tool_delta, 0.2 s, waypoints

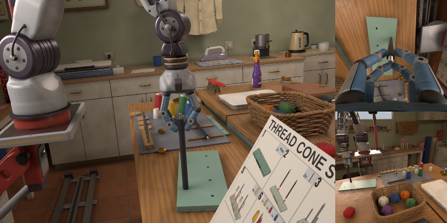R 14 259 787, 0 100 0, -100 0 -2, 13, tips 19 -15 147, 18 14 147, -18 7 144, -18 -7 144. Base. Camera 458, -2 27 96, 100 8 0

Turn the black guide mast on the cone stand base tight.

R503511500500500429507t500497500i500504500m500503500r500497500 B500500500
